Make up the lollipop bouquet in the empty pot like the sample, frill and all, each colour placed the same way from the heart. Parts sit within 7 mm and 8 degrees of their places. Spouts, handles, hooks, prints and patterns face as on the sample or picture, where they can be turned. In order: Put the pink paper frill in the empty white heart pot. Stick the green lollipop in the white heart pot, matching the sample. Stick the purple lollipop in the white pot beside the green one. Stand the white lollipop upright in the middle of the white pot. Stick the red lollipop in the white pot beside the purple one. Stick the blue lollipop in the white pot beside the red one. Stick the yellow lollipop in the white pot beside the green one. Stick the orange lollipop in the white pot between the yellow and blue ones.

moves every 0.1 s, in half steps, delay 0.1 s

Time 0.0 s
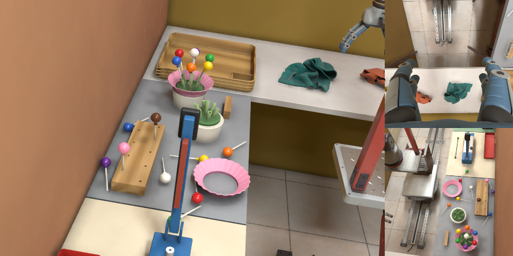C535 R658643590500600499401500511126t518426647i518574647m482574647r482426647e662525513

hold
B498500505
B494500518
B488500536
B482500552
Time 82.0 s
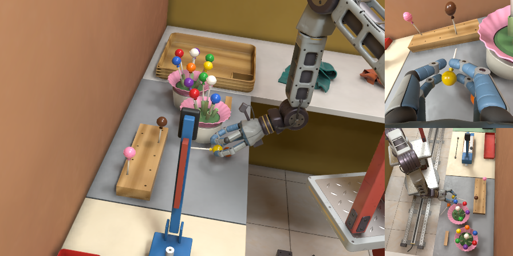C535 R543706529415552493509527596003t518489643i518508643m482522647r482479647e597580529

R545440511466518485500
R546440513464516483500
R545440511464516483500
R542438511464516483500
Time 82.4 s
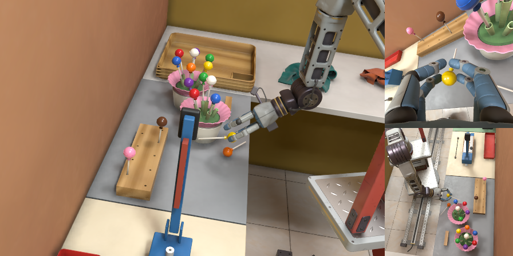C535 R552695532420560490524547585003t518489643i518508643m482522647r482479647e607565526

R540438513464516483500
R535438522466516482500
R529438530464516481500
R520442544464516481500
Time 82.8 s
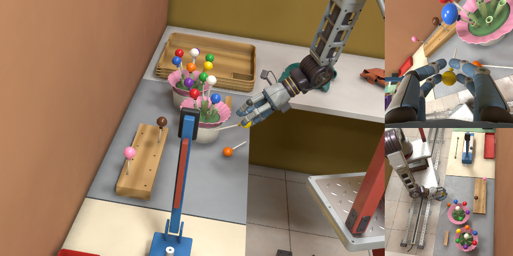C535 R560682535426566483539562568003t518489643i518508643m482522647r482479647e615552520

R509448553463516482500
R500456564464516481500
R493462568464516481500
R484468570466514479500
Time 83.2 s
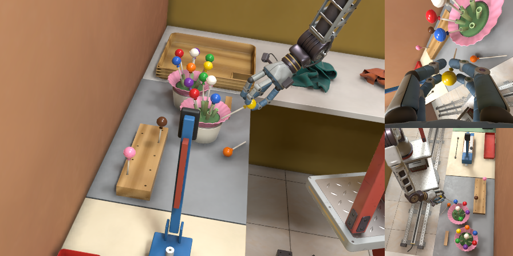C535 R561672546433570474554569547003t518489643i518508643m482522647r482479647e619546517

R481474572466514479500
R478478572465516478500
R477480574465516478500
R473484572467516478500
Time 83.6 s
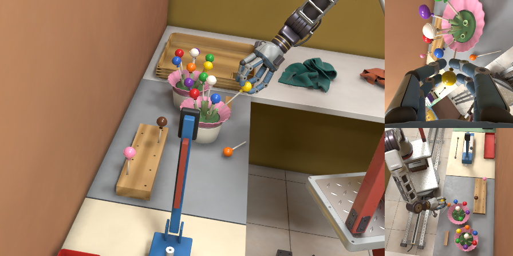C535 R558667560441572464568569524003t518489643i518508643m482522647r482479647e617552521

R471486573467516478500
R473490572467516478500
R471494573469516477500
R467502572469516477500
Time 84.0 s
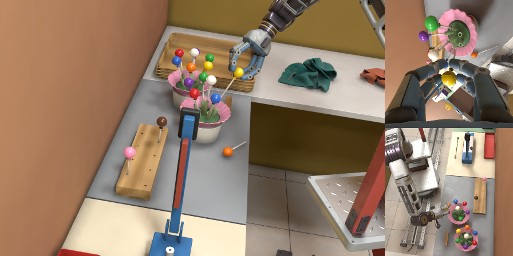C535 R552665574448571453580560502003t518489643i518508643m482522647r482479647e613565528

R465512566469516477500
R470528548473516478500
R477536525479514482500
R487526509488508489500
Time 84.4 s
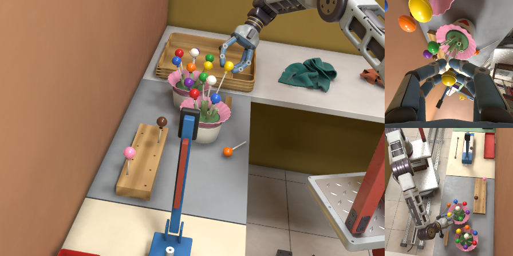C535 R546668585455569444588544484003t518489643i518508643m482522647r482479647e608588537

hold
R498500501
hold
hold
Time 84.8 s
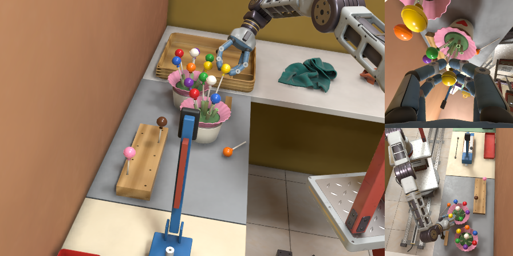C535 R545671585456569442589541480003t518489643i518508643m482522647r482479647e606596538

R500498500
hold
hold
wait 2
R503504497
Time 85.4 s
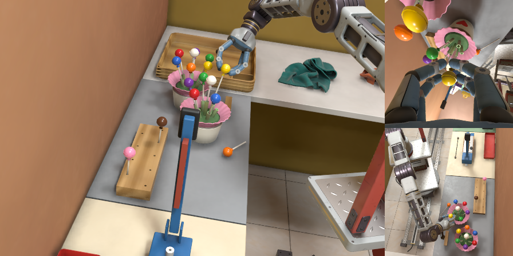C535 R545670585456569443589541480003t518489643i518508643m482522647r482479647e606596538

R505508496
R506510495
R505510496
R502508499
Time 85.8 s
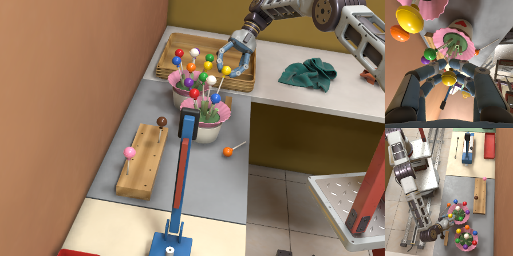C535 R546672585455569443589541480003t518489643i518508643m482522647r482479647e607595538

R499508498
R497508497
R497510497
R496510498
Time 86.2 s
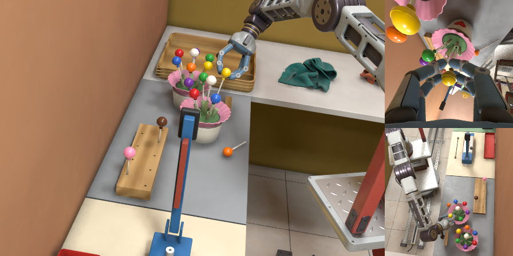C535 R546674584456569443589541480003t518489643i518508643m482522647r482479647e607596538

R497512497
R497512497
R497512497
R496510498
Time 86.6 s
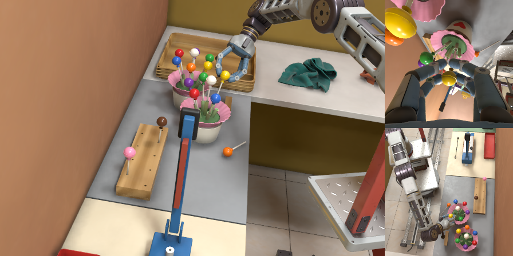C535 R545676584455569443589541480003t518489643i518508643m482522647r482479647e606597538

R497510497
R497512497
R497512497
R497512497
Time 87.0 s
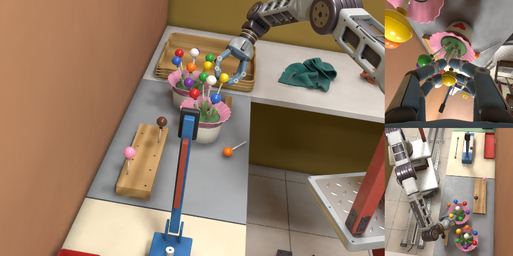C535 R545678583456569443589541480003t518489643i518508643m482522647r482479647e606598538

R497512497
R496512495
R495512497
R497512497
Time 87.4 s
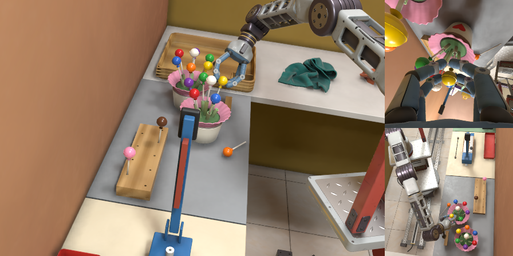C535 R544681582455569443589541480003t518489643i518508643m482522647r482479647e605599538

R499508498
R500498500
Rt500502500i500498500m500486496r500514496
Ri500497500r500506499
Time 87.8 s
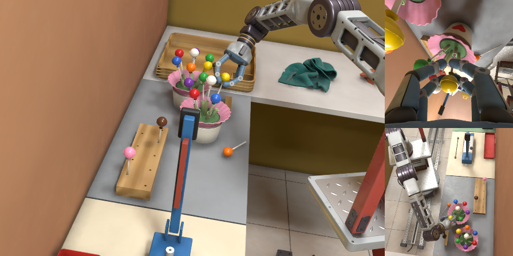C535 R544681582455569443589541480003t518489643i518508643m482509643r482491643e605600538

Rt500503500
Rt500503500i500497499m500496500r500503499
Rr500503499
Rt500491503i500512504m500510504r500488504
R501500502t500487503i500516504m500514503r500485503
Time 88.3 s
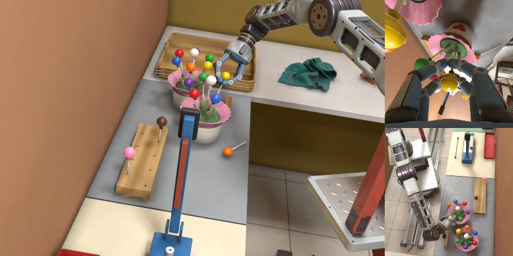C535 R544681582456569443589541480000t518492644i518506643m482507644r482493643e605599538

R501498502t500485502i500518503m500517502r500483502
Rt500487501i500515501m500515501r500486501
hold
R503496503r500494500
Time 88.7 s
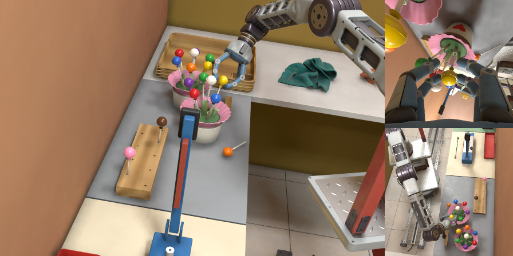C535 R544681582456569443589541480035t518474647i518525646m482525646r482475646e605599538

R508486506r500497500
R516472512
R529460512502500499500
R548452498506500495500
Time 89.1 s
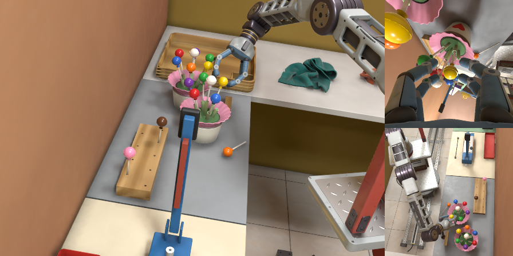C535 R546677584456569443589541480041t518471647i518529647m482528647r482471646e606598539

R558458473512500489500
R553484443518500484500
R542516421523500480500
R534534409527500479500
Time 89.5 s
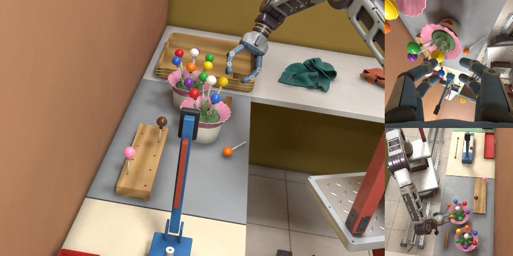C535 R557672578461577450592536483041t518471647i518529647m482528647r482471646e610578534

R528542404528498478500
R522548404530498476500
R513550403527498476500
R505550405527500476500
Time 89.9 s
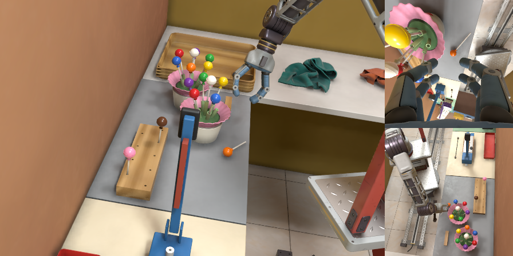C535 R562681559473590466596525490041t518471647i518529647m482528647r482471646e608558522

R490552410527498476500
R467552417527498476500
R449558430527496476500
R445570447526496475500
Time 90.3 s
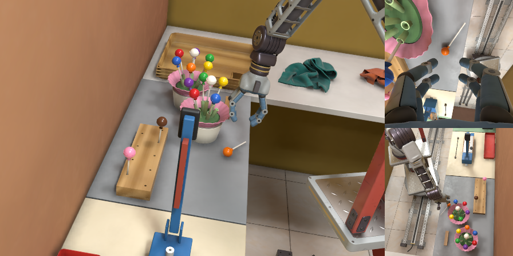C535 R560691542489598483599511494041t518471647i518529647m482528647r482471646e599551511

R456580462523496475500
R470582478521494476500
R487570488518494481500
R495542497512496489500
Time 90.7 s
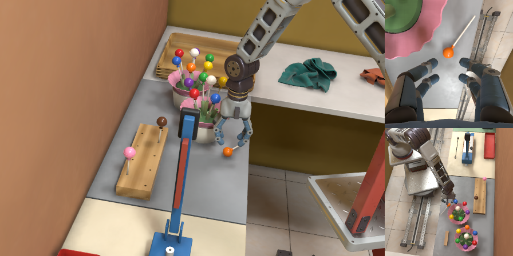C535 R553709536507600501600493499041t518471647i518529647m482528647r482471646e580562505

hold
hold
hold
hold
R504520502
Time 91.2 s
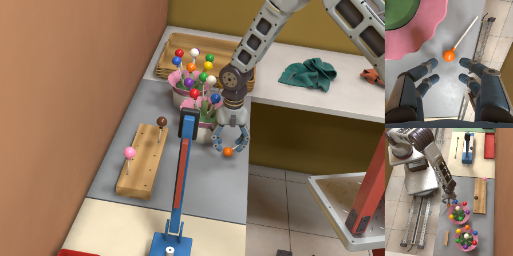C535 R553710536509600503600491500041t518471647i518529647m482528647r482471646e579563504

R505542503499502498500
R507554502
R504546502t500503500i500498500m500498500r500501500
R503532500t500506500i500495500m500495500r500505500
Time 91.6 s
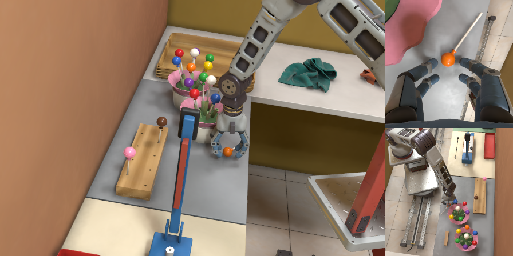C535 R554718536510600502600490499041t518472647i518529647m482528647r482471646e577568507

R500520500t500509500i500491500m500491500r500508500
R500508500t500506500i500489500m500489500r500511500
Rt500506500i500495500m500495500r500505500
Rt500501499i500501500m500495500r500505500
